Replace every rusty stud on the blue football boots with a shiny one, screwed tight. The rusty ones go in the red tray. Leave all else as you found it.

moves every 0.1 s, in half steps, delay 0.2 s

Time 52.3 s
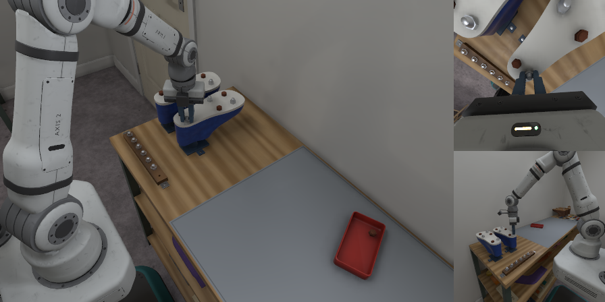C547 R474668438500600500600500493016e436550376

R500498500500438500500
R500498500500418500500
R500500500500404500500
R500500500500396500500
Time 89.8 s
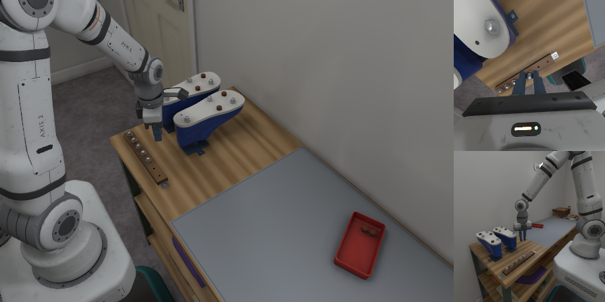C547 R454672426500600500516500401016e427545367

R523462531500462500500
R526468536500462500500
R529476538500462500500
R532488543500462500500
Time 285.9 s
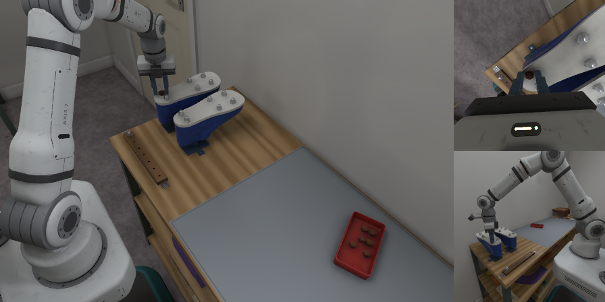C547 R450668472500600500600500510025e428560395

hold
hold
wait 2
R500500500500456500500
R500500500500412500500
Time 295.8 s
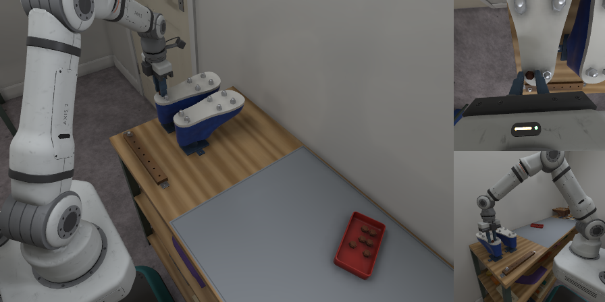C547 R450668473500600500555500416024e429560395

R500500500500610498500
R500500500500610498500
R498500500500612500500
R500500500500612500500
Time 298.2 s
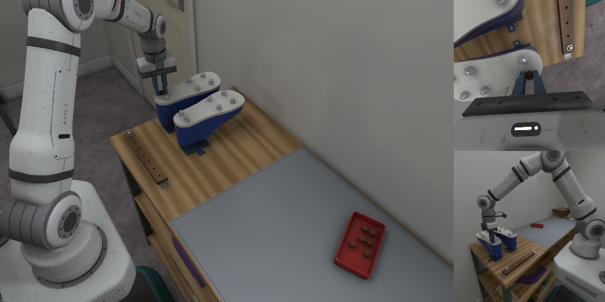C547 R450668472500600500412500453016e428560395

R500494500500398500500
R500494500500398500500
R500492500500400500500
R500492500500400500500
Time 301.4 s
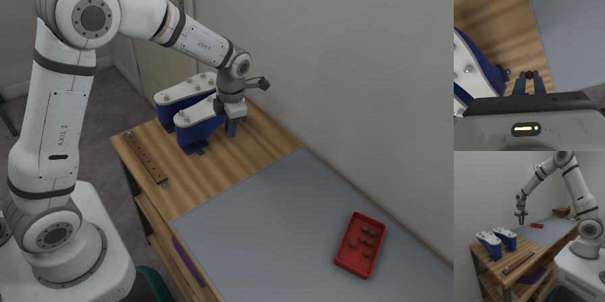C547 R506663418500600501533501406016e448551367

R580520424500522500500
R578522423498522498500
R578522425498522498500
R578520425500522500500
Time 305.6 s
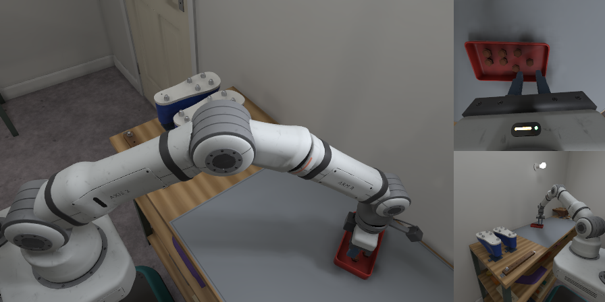C547 R581692345500600500457500410027e499588341

R411476558
R413476561
R413476561
R411476560
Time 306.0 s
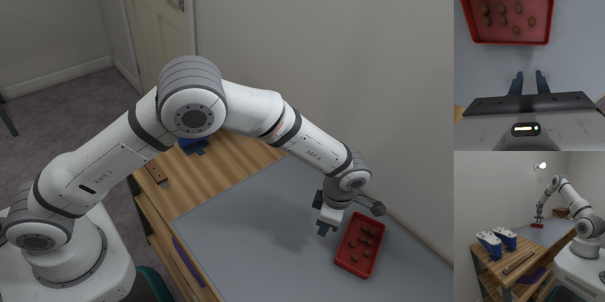C547 R563686357500600500457500410027e487573347

R411474558
R411474558
R411476558
R413476559
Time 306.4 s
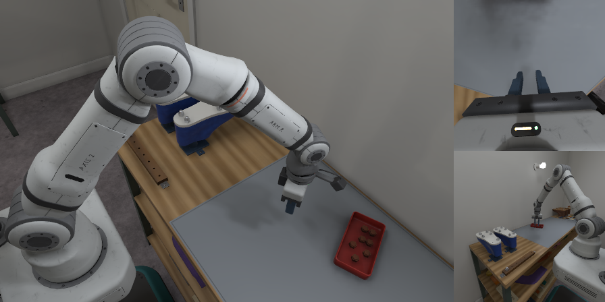C547 R546682369500600500457500410027e474562353

R413476559
R413474561
R413474561
R413476559
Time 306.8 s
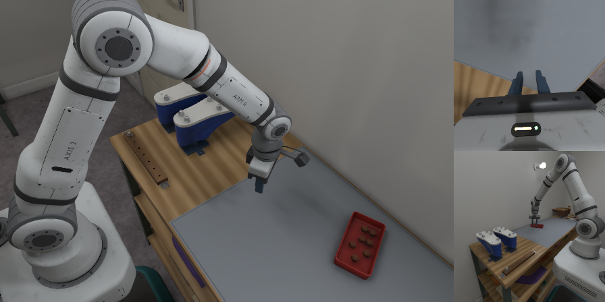C547 R525676383500600500457500410027e460554357

R411476558
R411476558
R413476559
R413474559
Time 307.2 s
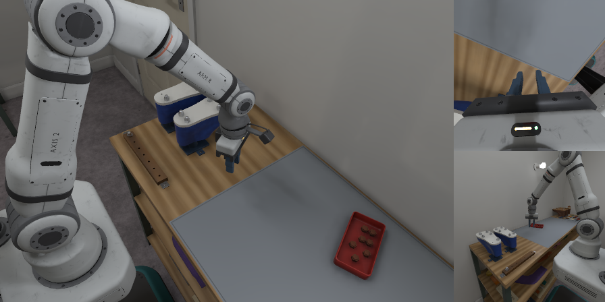C547 R508671394500600500457500410027e447548359

R413474561
R413478561
R413480561
R413484561
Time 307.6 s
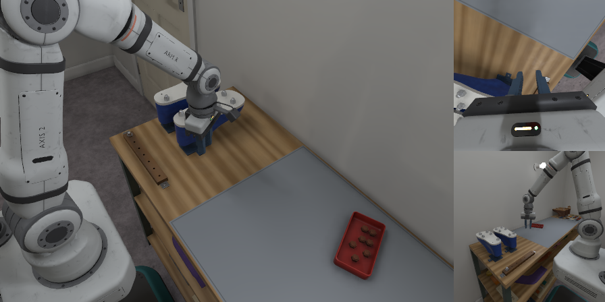C547 R486665409500600500457500410027e435545359

R411490560
R413506563
R415520563
R417534559
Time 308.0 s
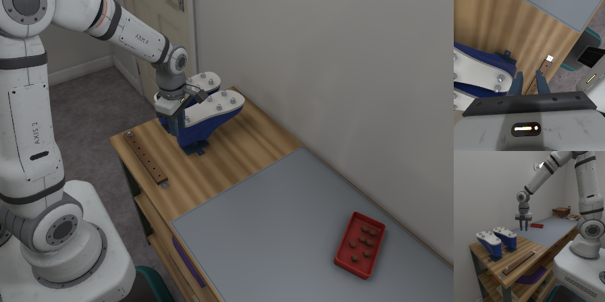C547 R467662422500600500457500410027e428543360

R420542558
R420548558
R422550558
R422554556
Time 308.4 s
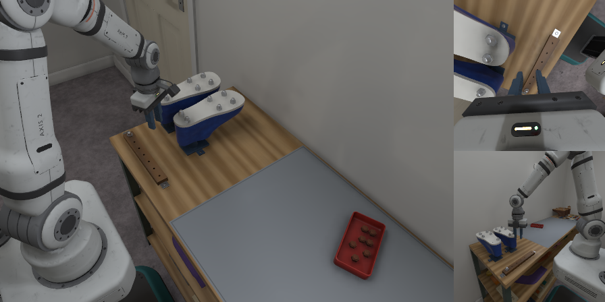C547 R449668434500600500457500410027e425546369

R424556555
R429558551
R436560545
R455554532
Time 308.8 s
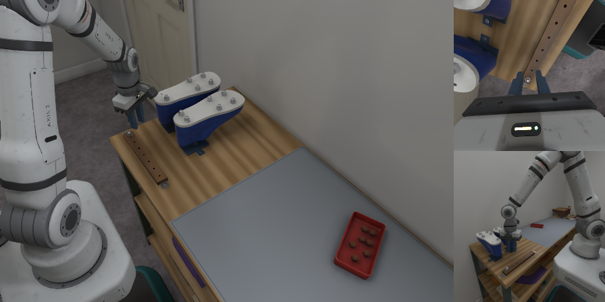C547 R433678444500600500457500410027e420551383

R473544521
R488524510
hold
R500500500
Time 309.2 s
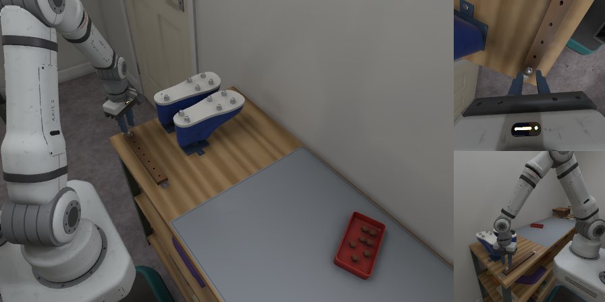C547 R421691453500600500457500410027e417558395

hold
hold
hold
R502514500
R502528500
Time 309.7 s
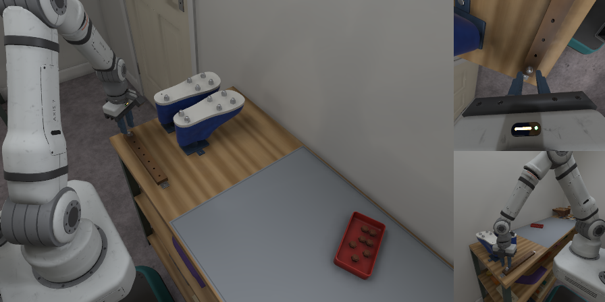C547 R421692453500600500457500410027e417559396

R502530500
R500522500
R500514500
R500508500
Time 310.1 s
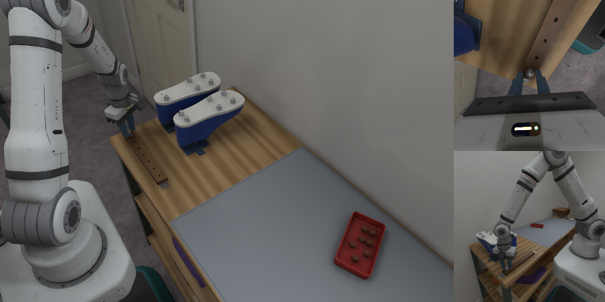C547 R421697453500600500457500410027e417561399

R500504500
hold
hold
R500498500500500500473
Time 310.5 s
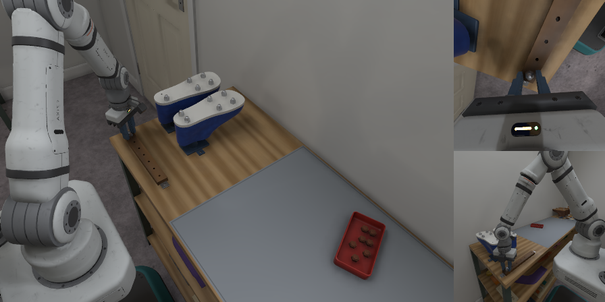C547 R421699453500600500457500410027e417563400

hold
hold
hold
hold
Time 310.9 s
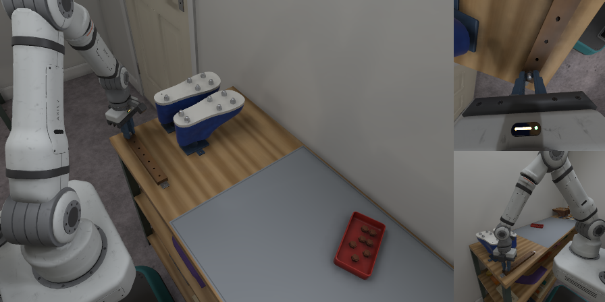C547 R421699453500600500457500410017e417563400

hold
R500476500500496500500
R500452500500490500500
R504446501500478500500
R509454506500468500500
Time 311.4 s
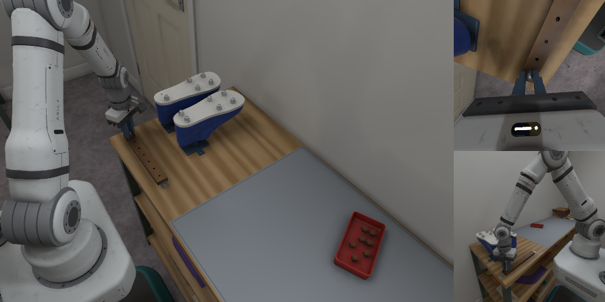C547 R421697453500600500458500409016e417562399

R515458509500464500500
R517458509500464500500
R517460509500464500500
R518462512500464500500
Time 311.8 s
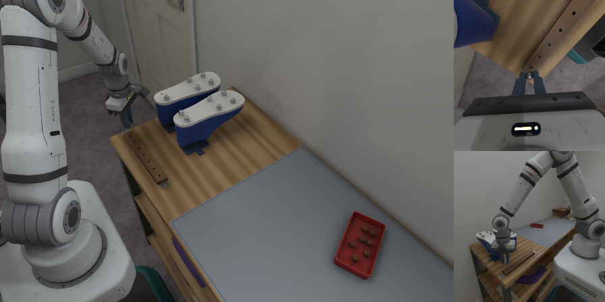C547 R423686454500600500478500402016e417557393

R518462514500464500500
R518460512500464498500
R518460512500464498500
R518462512500464500500
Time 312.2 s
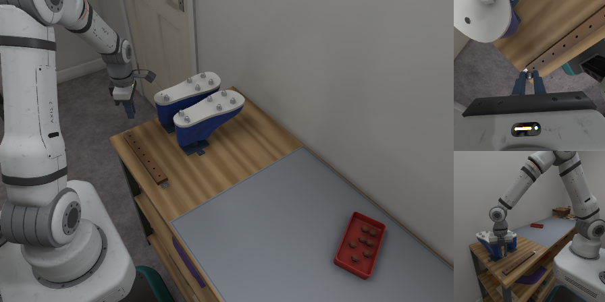C547 R426678457499600500506500400016e419555389

R520462514500464500500
R522462512500464500500
R524464515500464500500
R524466515500464500500
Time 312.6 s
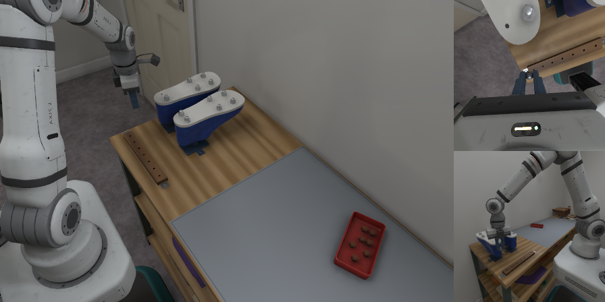C547 R430669460500600500532500405016e420553386

R525470517498464500500
R529474520500464500500
R534482523500464500500
R536488523500464500500
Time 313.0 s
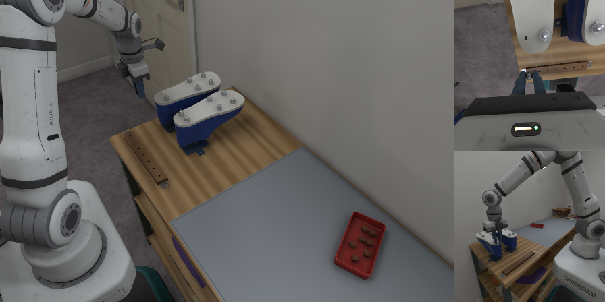C547 R436662463500600500557500418016e421552385

R536496523500464500500
R536502523500466498500
R534504523500466498500
R533506521500468500500
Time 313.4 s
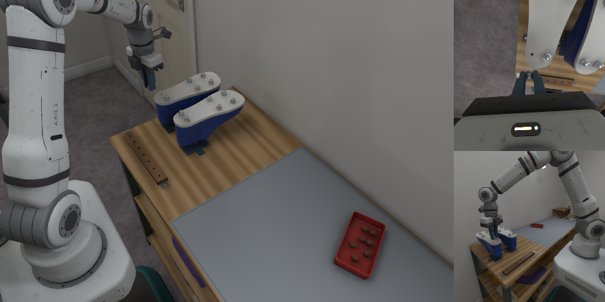C547 R443659468500600500577500436016e425555388

R520506512500482500500
hold
hold
R500498500500500500500
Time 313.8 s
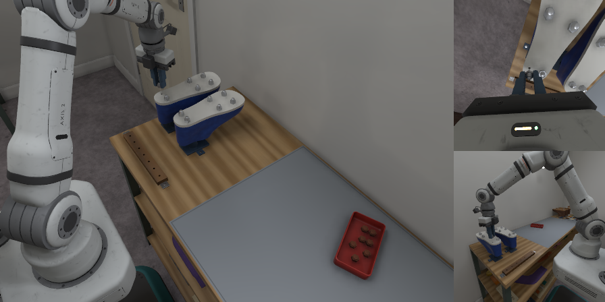C547 R450661472500600500589500454016e428558392

hold
R500508500
R498524498
R500530498
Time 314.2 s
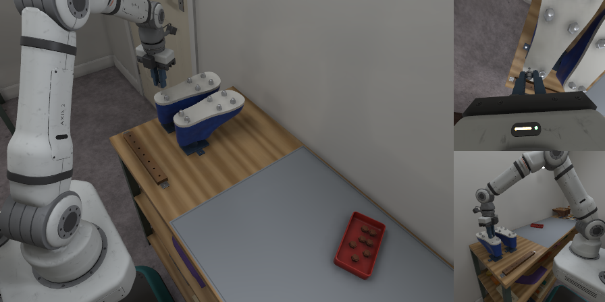C547 R450660472500600500589500454016e428558392

R500524500
R500516500502502500500
R500514500500510500500
R500512500500520500500
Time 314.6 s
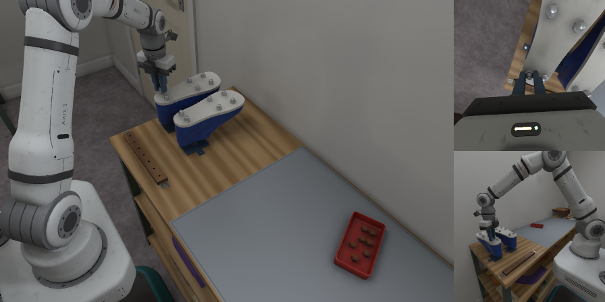C547 R450666472500600500589500454016e428559394

R500510500500530500500
R500506500500528500500
R500508500500516500500
hold
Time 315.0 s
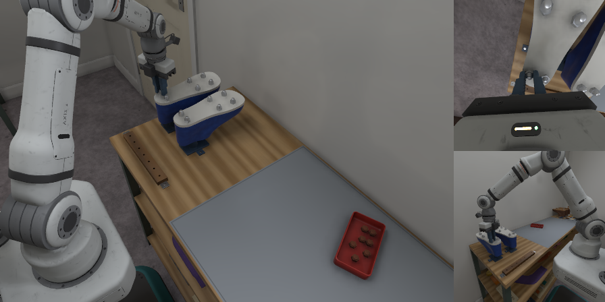C547 R450668472500600500582500442016e428560395

hold
R500506500500546500500
R500506500500592500500
R500506500500610500500
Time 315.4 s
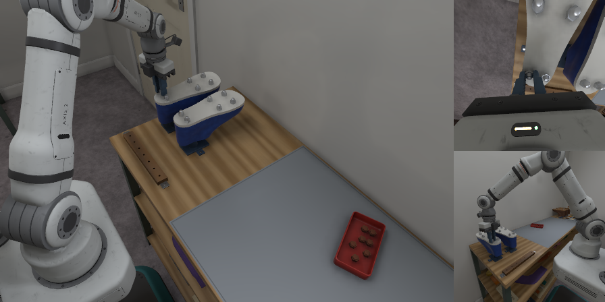C547 R450668472500600500577500437016e429560395

R500506500500612500500
R500506500500612500500
R500506500500612500500
R500506500500612500500
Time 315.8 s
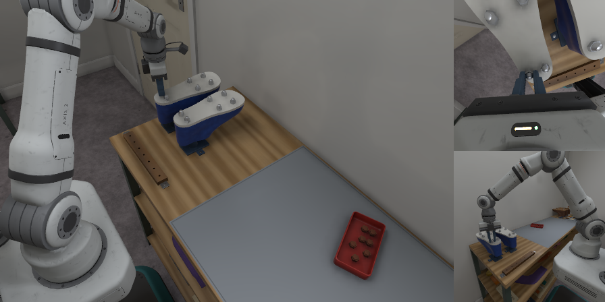C547 R450668472500600500514500401016e429560395

R500506500500612500500
R500506500500612500500
R500506500500612500500
R500504500500612500500
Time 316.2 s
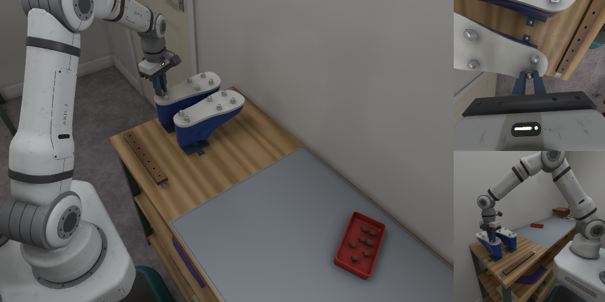C547 R450668472500600500445500417016e429560395

R500504500500612500500
R500504500500612500500
R500504500500612500500
R500504500500614500500
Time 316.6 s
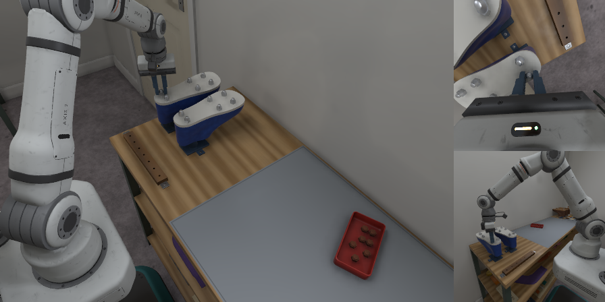C547 R450668472500600500400500495016e429560395

R500504500500614500500
R500504500500612500500
R500504500500612500500
R500504500500612500500
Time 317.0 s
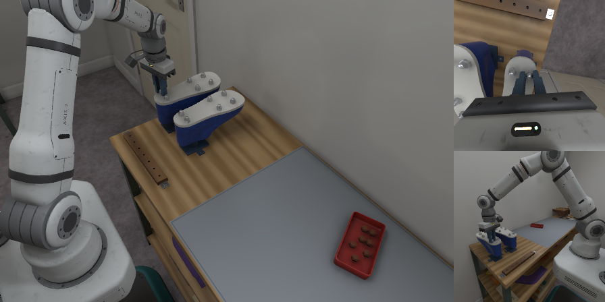C547 R450668472500600500429500571016e429560395

R500504500500612500500
R500502500500612500500
R500502500500612500500
R500502500500612500500
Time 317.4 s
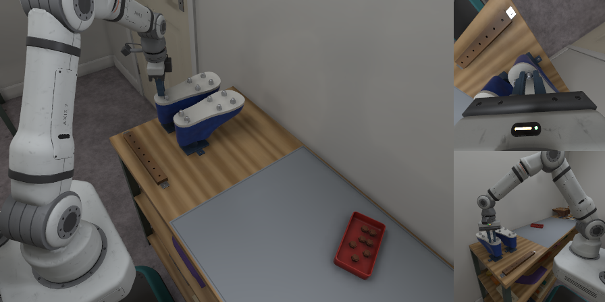C547 R450668472500600500505500600016e429560395

R500502500500612500500
R500502500500612500500
R500502500500606500500
R500502500500568500500
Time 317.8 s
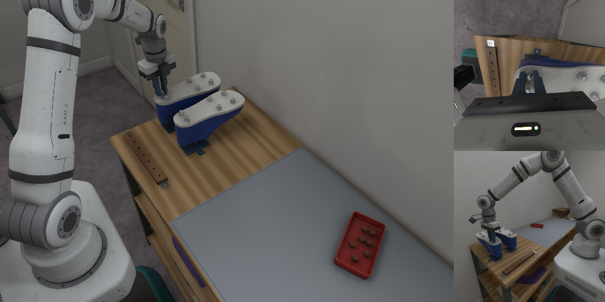C547 R450668472500600500577500564016e429560395

hold
hold
hold
R500502500500498500510
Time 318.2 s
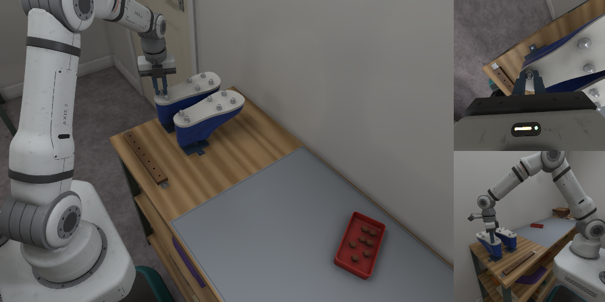C547 R450668472500600500598500519016e429560395

R500502500500496500508
R500502500500490500500
R500500500500480500500
R500498500500460500500
R500498500500438500500
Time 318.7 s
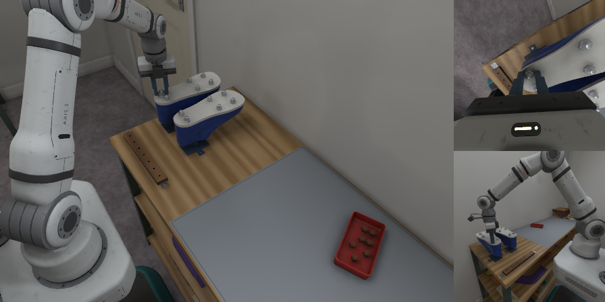C547 R450668472500600500597500523024e429560395

R500500500500418500500
R500500500500404500500
R500500500500396500500
R500500500500394500500
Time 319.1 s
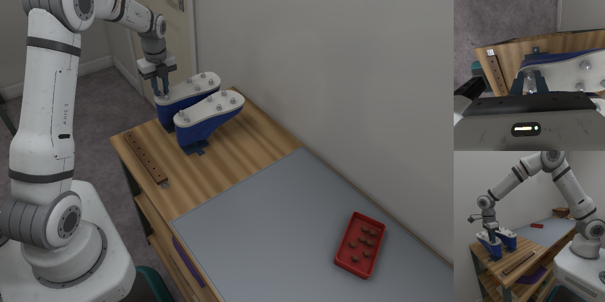C547 R450668472500600500579500562024e429560395

R500500500500394500500
R500500500500396500500
R500500500500396500500
R498500500500394500500
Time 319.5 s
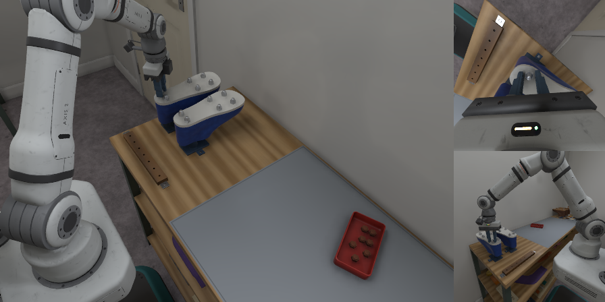C547 R450668472500600500512500599024e429560395

R498500500500394500500
R500498500500396500500
R500498500500396500500
R500500500500394500500
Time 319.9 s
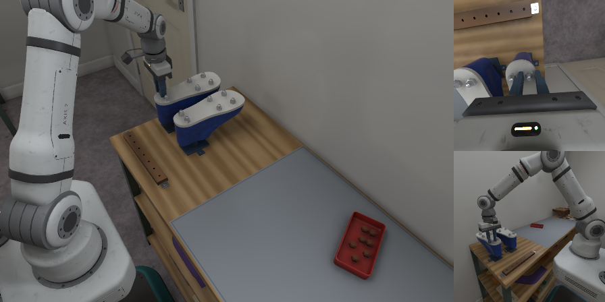C547 R450668472500600500438500579024e429560395

R500500500498394500500
R500500500498396500500
R500500500500396500500
R500500500500394500500
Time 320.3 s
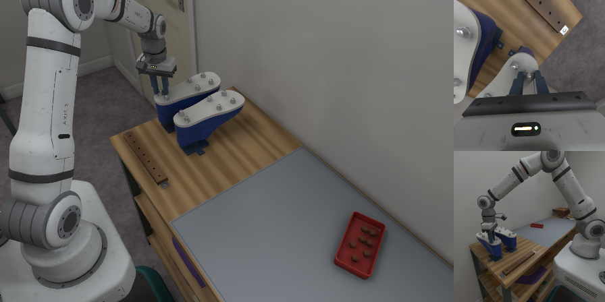C547 R450668472500600500401500512024e429560395

R500500500500394500500
R500500500500398500500
R500498500500410500500
R500498500500426500476
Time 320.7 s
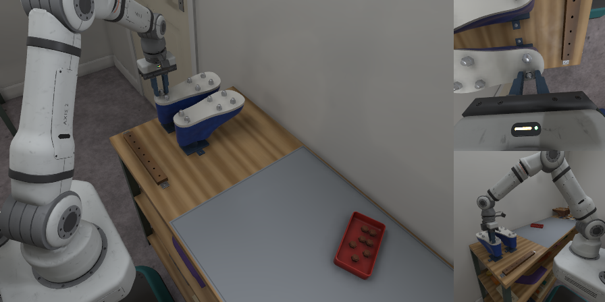C547 R450668472500600500421500438024e429560396

R500500500500454500500
R500500500500482500500
R500500500502506500500
R500500500502526500500
